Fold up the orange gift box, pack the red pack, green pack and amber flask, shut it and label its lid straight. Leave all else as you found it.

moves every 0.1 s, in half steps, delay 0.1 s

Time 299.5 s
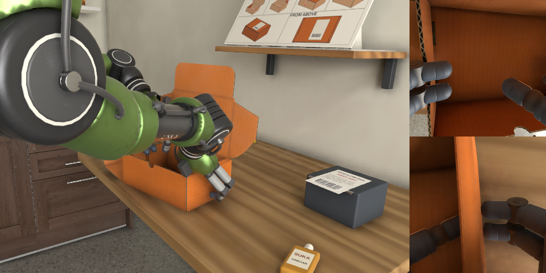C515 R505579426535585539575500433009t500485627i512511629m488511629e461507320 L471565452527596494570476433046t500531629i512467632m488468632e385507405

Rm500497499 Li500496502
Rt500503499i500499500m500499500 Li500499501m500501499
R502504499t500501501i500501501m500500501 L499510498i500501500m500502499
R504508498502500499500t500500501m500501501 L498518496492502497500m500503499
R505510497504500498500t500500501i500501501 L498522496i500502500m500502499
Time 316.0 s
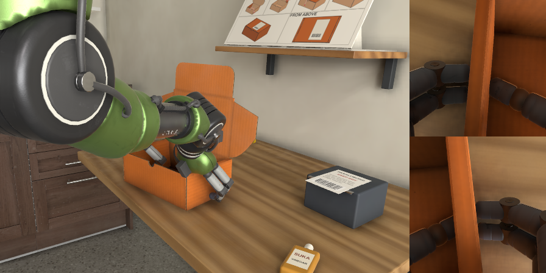C515 R506580427541586532571492430005t500483629i512505629m488505629e462507321 L466579464535585539574500433014t500517627i512487629m488486629e376507395

hold
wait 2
L495510503506496503500
L494512505512490510500
L494516505513490511500
L496522505t500494498i500503499m500503500
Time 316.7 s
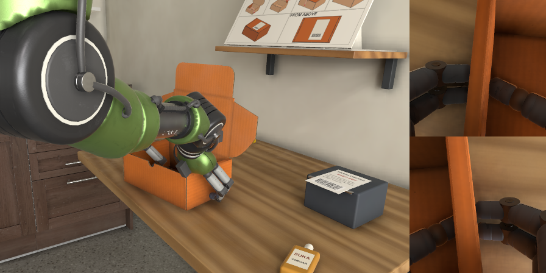C515 R506580427541586532571492430005t500483629i512505629m488505629e462507321 L466579464532585542575504434012t500517627i512488629m488488628e375507395

L497526504m500503500
L496530502i500503499
R499516494 L496530502t500496499m500503499
L496530502i500503500m500504499
hold
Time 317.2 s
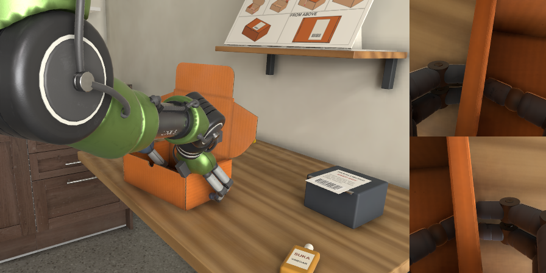C515 R506580426541585532571492430005t500483629i512505629m488505629e462507321 L465581465526585546577510437006t500512625i512489628m488489629e375507396

L495528503t500497500i500504499
hold
hold
hold
R500510496t500505498i500498499m500498499 L496516502t500498499i500502499m500503499
R500506496t500501500i500499500m500499500 L495506503t500499500i500501500m500501500
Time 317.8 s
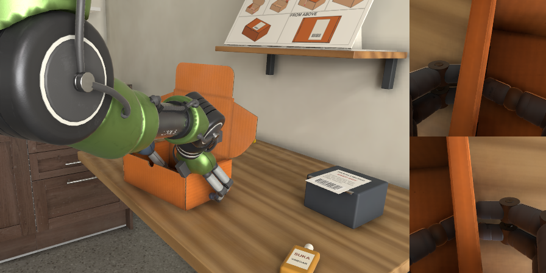C515 R506580426541585532571492430005t500483629i512505629m488505629e462507321 L465582465525585546578511438005t500511626i512489629m488489629e376507396

R500502496t500499500i500501500m500501500 L496496502t500501500i500499500m500499500
R500492496t500498500i500503500m500503500 L495482503t500503500i500497500m500497500
R496460493t500497500i500505500m500505500 L492450497t500504500i500496500m500496500
R492424489t500494499i500511500m500511500 L489416492t500508500i500492500m500492500
R484396483503500496500t500490499i500515500m500515500 L484392482t500510502i500491501m500491501
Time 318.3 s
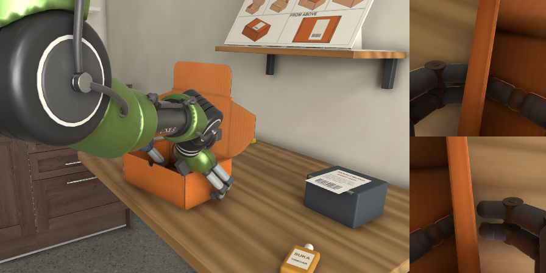C515 R506578426543585531570490429013t500479630i512509630m488509630e462507319 L465578465526585546577510437013t500516626i512486629m488486629e374507395

R478390471502498499500i500512501m500512501 L476388472498502496500t500509502
R469408449500496504500t500498500 L456408451493500499500t500504502i500496501m500496501
R457430426498496510500t500504501m500503501 L437430431489500501500i500498501
R445452403496494513500t500505500m500502500 L418452412485500501500
R436462391495492516500t500504500i500501500 L407462400483500502500t500500501
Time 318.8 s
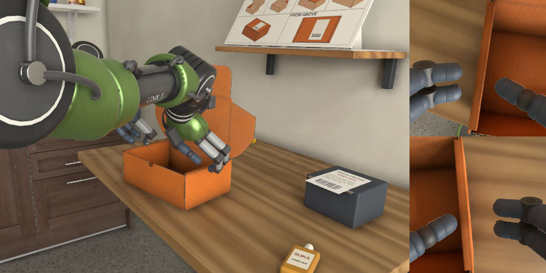C515 R501560417541585532571492430032t500473629i512522631m488522631e458504309 L458560457528586543577507436030t500524629i512478630m488478630e366505388

R433466384495490516500 L401466394483500502500
R432468382496490518500 L402468391481500503500
R433468381496492518500 L402470391481500503500
R433470381494492519500 L401470394481500503500
R433470384494492519500 L401470394481500503500
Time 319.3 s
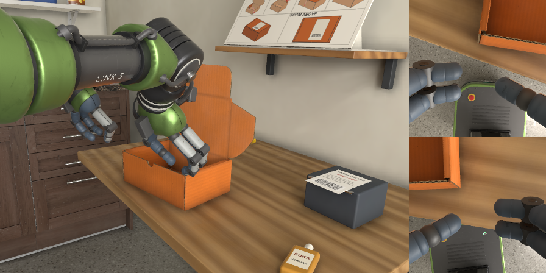C515 R487553395529590532576499435030t500476629i512523631m488523630e447496291 L439553436527591532577500436030t500525630i512478630m488478630e351497372

R435472389494492519500 L406472398483500502500
R451480419496494513500 L433480424487500500500
L462488457
R490496485
R501500497
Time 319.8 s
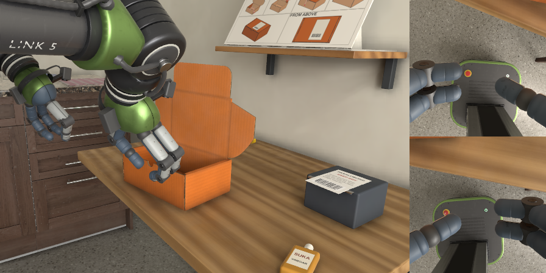C515 R477549378519593530579504438030t500476629i512523631m488523630e431484282 L424549420526593524577495436030t500525630i512478630m488478630e340485355

hold
hold
hold
hold
hold
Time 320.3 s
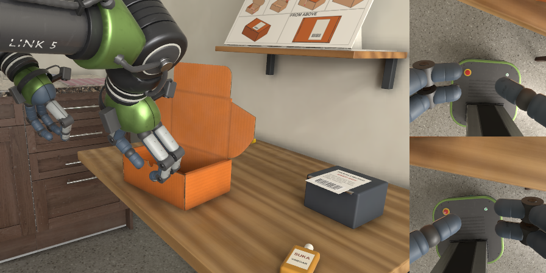C515 R477549378519593530579504438030t500476629i512523631m488523630e430484282 L425549420526594524577495436030t500525630i512478630m488478630e340484355

R501502502 L503502501
L503504501
hold
R501502502
hold
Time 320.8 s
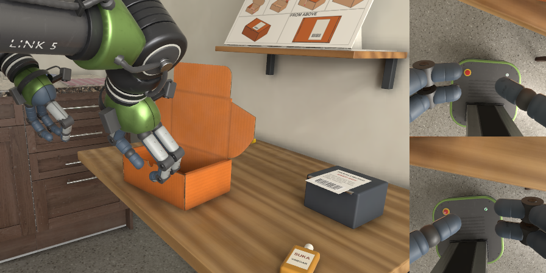C515 R477549378519593530579504438030t500476629i512523631m488523630e430484282 L425549420526594524577495436030t500525630i512478630m488478630e340485355

hold
L501500502t500502502i500497502m500497502
Lt500513511i500487511m500487511
Lt500531517i500469517m500469517
Lt500542513i500461514m500461514
Lt500535505i500467506m500467506
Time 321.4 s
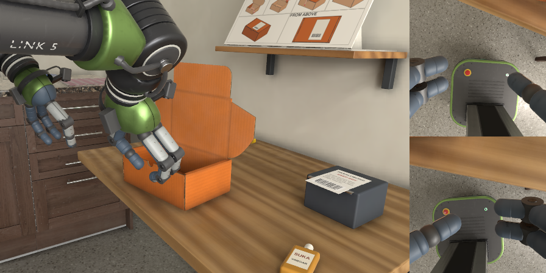C515 R477549378519593530579504438030t500476629i512523631m488523630e430484282 L425549420526594524577495436074t500546644i512456645m488456645e340485355

Li500482500m500482500
Lt500509498i500489498m500489498
Lt500503499
hold
Rt500498502i500502502m500502502
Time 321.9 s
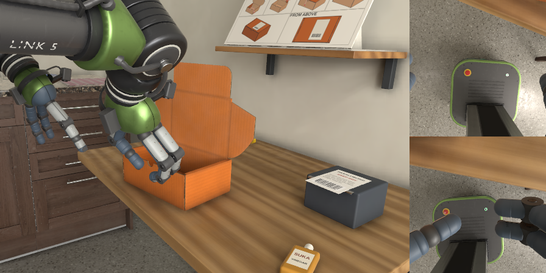C515 R477549378519593530579504438030t500476629i512523631m488523630e430484282 L425549420526594524577495436126t500575645i512427647m488427647e340485355

Rt500487512i500513511m500512511
Rt500468517i500531517m500531517
Rt500458513i500539513m500538513
Rt500465505i500533506m500533506
Ri500518500
Rt500491498i500511498m500512498
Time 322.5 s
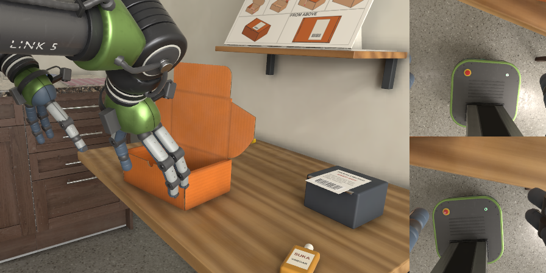C515 R477549378519593530579504438112t500434647i512563648m488562648e430484282 L425549420526594524577495436126t500575645i512426647m488426647e340485355

Rt500496499m500506499
Ri500504499
B503501499
B514503497
B529506493
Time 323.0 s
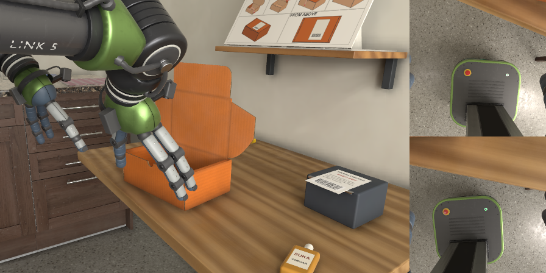C515 R477549378519593530579504438126t500425645i512574646m488575647e430484282 L425549421526594524577495436126t500575645i512426647m488426647e341485355

B543509490
B554511487
B561512486
B562512485
B558512486
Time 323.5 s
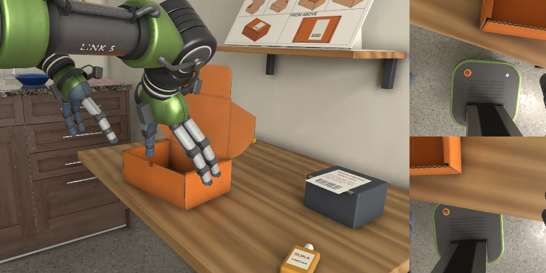C515 R489549396520594529576504435126t500424645i512574646m488574647e439485302 L438549440527594523574495433126t500575645i512426647m488426647e352485378

B550510487
B539508490
B525505494
hold
hold
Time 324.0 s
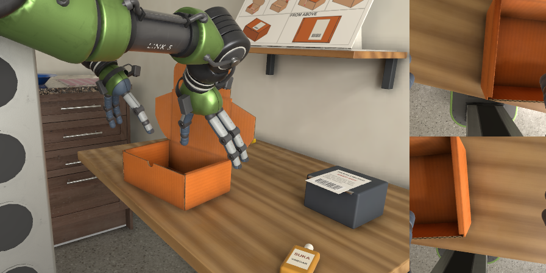C515 R502549414521594528574504432126t500424645i512574646m488574647e447484322 L453549461528594521572494430126t500575645i512426647m488426647e363485401

hold
hold
hold
hold
hold
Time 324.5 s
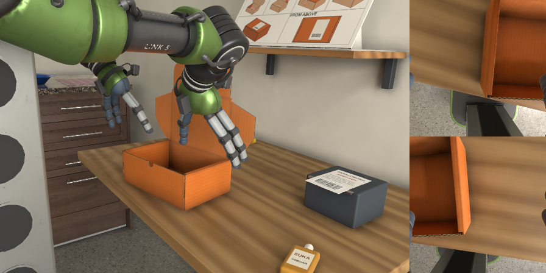C515 R501549413521593529574504432126t500424645i512574646m488574647e447484322 L452549460528593522572495430126t500575645i512426647m488426647e363485401

hold
hold
hold
hold
R501498502 L501498502
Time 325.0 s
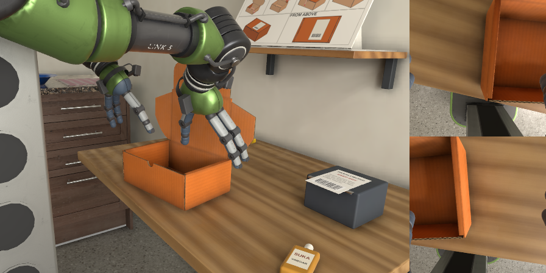C515 R502549414521593528574504432126t500424645i512574646m488574647e448484322 L453549460528594521572495430126t500575645i512426647m488426647e364485402

Re499514498 Le499514498
Re498524496 Le496524497
Re496536497 Le496536497
Re496542497 Le496542497
Re496544497 Le496544497
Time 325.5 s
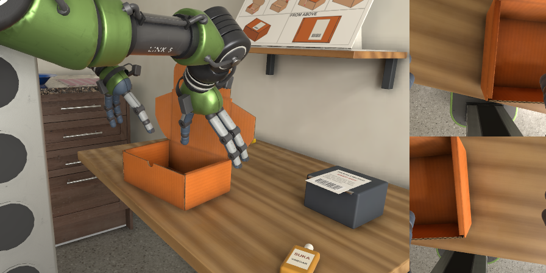C515 R502549414521593529574504432126t500424645i512574646m488574647e447487322 L453549461528594522572495430126t500575645i512426647m488426647e363487401

Re496546497 L500500500e496546497
R501500502e497542499 Le497542499
Re499536498 Le500536500
R501502502
hold
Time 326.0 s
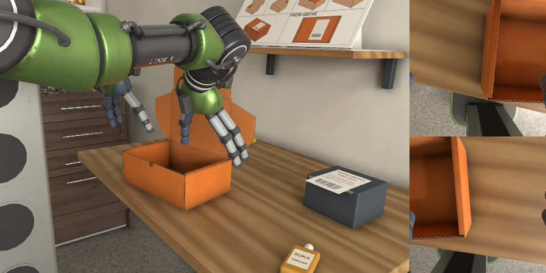C515 R502549414521593529574504432126t500424645i512574646m488574647e447495321 L453549460528594522572495430126t500575645i512426647m488426647e363496401

hold
hold
R518498491491500505500t500503500i500497500m500497500 L491504530508502511500t500498500i500502500m500503500
R534494482481500512500t500511500i500489500m500489500 L480508560517502525500t500489500i500511500m500511500
R549490477474502516500t500512500i500488500m500489500 L471510587525504534500t500488500i500512500m500512500
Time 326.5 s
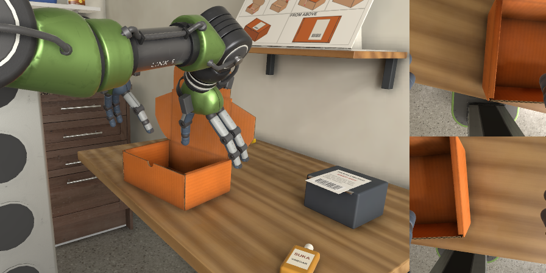C515 R503549413520594527574503432126t500427646i512572647m488572647e447497322 L452549462526594523571497430126t500573645i512428647m488429647e363497401

R552490475471502518500t500511500i500489500m500490499 L469510600527504538500t500489500i500511500m500511500
R542494480t500511500i500489500m500490500 L472512602524504537500i500502500m500501500
R525496487486500507500t500511500i500490500m500489500 L479512606521504532500t500496500i500502500m500503500
Rt500502500i500498500m500499500 L490512607517506523500i500502500m500503500
Rt500507500i500495500m500495500 L501514610512506514500t500496500i500504500m500504500
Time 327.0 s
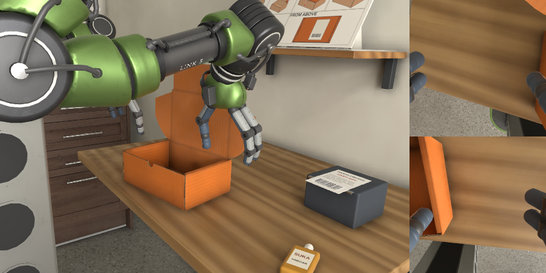C515 R510548409512598513573500432092t500445646i512554647m488554647e448506339 L446551481505593537567524430103t500559646i512440647m488440647e375506407

Rt500499500i500501500m500501500 L517516615504508503500i500504500m500504500
Rt500505500i500496500m500496500 L532520621498508492500i500504500
Rt500501500i500498500m500498500 L543520626492508484500t500495500m500504500
Rt500503500i500497500 L551522629489508479500t500499500m500501500
Rt500509500i500493500m500494500 L554520630487508475500t500501500
